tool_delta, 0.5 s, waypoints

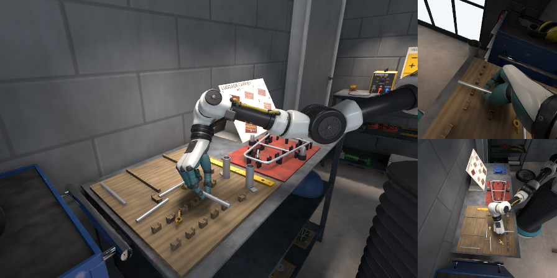R -19 324 466, 27 93 -26, -68 0 -73, 0, tips 15 37 124, 16 57 125, 7 45 63, -10 43 56, -22 42 51. Base. Camera 393, -1 36 93, 100 2 0

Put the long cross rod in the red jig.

R500497498500500500500t501516494i503486494m500500500r500500500l500500500 B458446500
